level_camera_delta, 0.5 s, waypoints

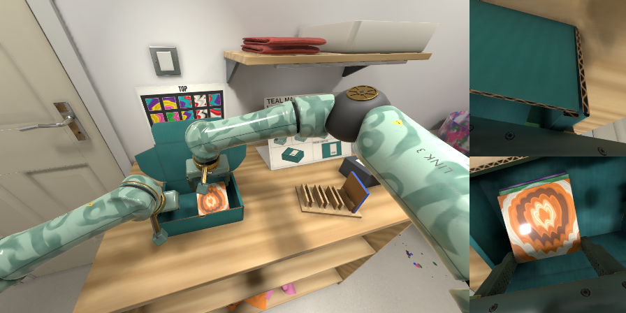R -80 377 360, -5 97 25, -97 1 -23, 95. L -218 424 310, -12 85 52, -97 0 -23, 9. Base. Head -15 36. Camera 445, 0 59 81, 100 0 0

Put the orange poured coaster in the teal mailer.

R499534505501500500497 L499504500502500500499
